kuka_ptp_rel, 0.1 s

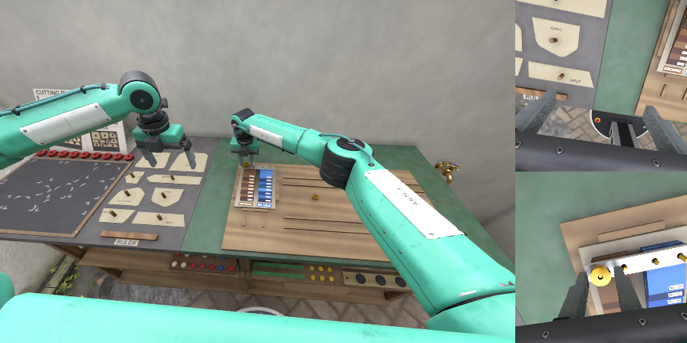R joints 81 -8 -92 42 -96 83 52, 710 99 894, 0 0 -100, -3 -100 0, 32. L joints 91 59 -81 116 95 -99 58, 509 286 1073, 0 0 -100, 0 -100 0, 110. Torso joints 658. Base. Camera 136 8 1450, 69 5 -72, 7 -100 0

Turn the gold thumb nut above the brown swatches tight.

R: PTP_REL {A1 0.09, A2 0.09, A3 -0.25, A4 0.20, A5 0.22, A6 -0.12, A7 -11.79}
